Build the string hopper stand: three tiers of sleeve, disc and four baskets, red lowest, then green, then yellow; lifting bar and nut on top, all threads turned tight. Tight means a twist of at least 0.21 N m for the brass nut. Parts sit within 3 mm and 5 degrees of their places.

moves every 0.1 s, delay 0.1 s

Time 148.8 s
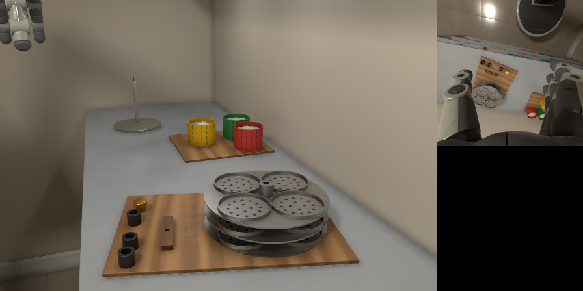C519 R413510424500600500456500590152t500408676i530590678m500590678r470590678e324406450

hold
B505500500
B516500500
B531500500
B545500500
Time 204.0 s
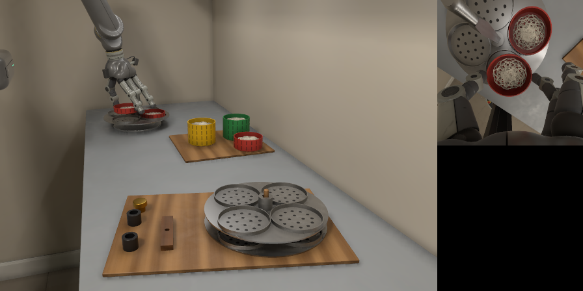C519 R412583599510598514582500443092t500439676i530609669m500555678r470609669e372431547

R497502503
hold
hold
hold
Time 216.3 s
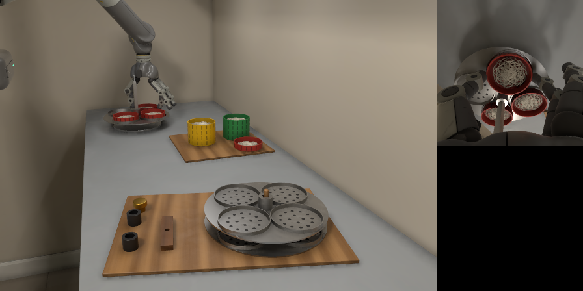C519 R425591636500600500599500484092t500440676i530608669m500555678r470608669e382465567

Rt500499500m500501500
Rt500498500m500502500
Rt500496500m500503500
R500499499t500495500m500504500
R500497499t500496500i500508495m500506500r500508495
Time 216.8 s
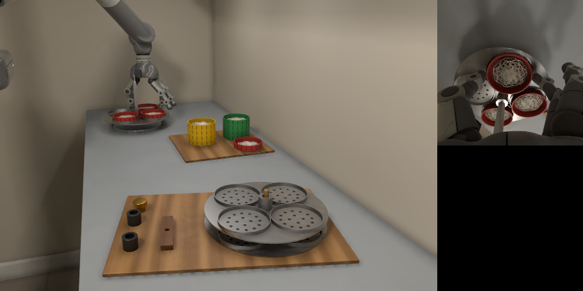C519 R425591636500600500599500484096t500438676i530608669m500557678r470608669e382465567

R501493499t500498500i500511493r500511493
R505486497500502500500i500512492r500513491
R511481493500505500500i500509493r500509493
R522481485501510500500i500506495r500506495
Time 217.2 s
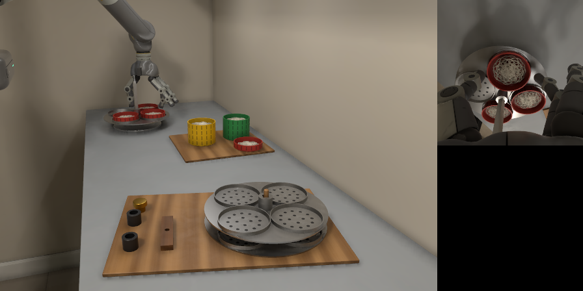C519 R426588635500600500599500483104t500435676i530618662m500562678r470618663e382463566

R533485478501515500500
R539490473501517500500i500503497r500502498
R539494471501517500500
R538496470500517500500r500501499
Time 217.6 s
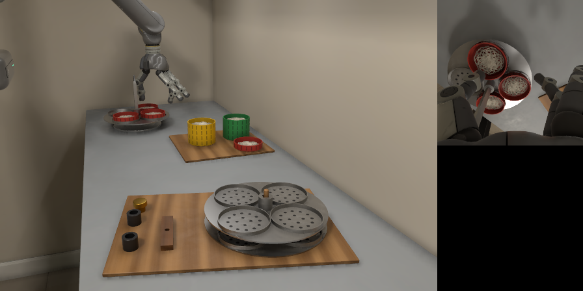C519 R439581626501600502593500463105t500435676i530624658m500563678r470624658e387458561

R539496468500518500500i500503497
R538497468501518500500
R539497467500518499500
R538497466500517499500
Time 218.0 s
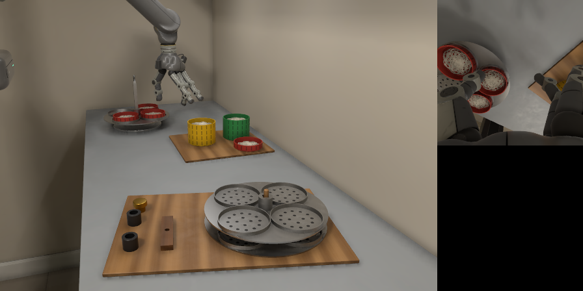C519 R456580612501600502579501439105t500435676i530622659m500563678r470625657e394456555

R537497466500517500500
R537497466500518500500
R538497464500518499500
R537497464500517499500
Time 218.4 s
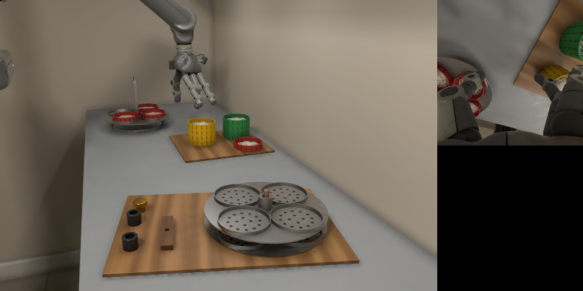C519 R472578597502600502560500420105t500435676i530622659m500563678r470625657e401457550

R537497464500517500500
R537497464500518500500
R537497464500518499500
R536497464500517499500
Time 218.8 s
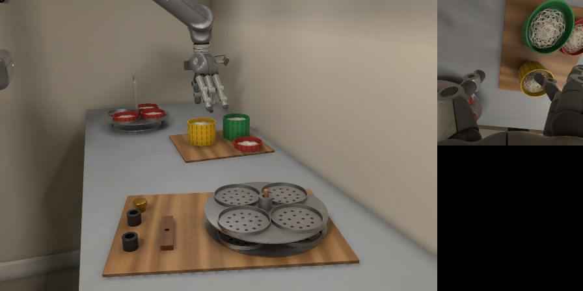C519 R489577581503600502536500407105t500435676i530622659m500563678r470625657e408460544

R536497464500517500500
R535499464500517500500
R535500465500518499500
R534502466500518498500
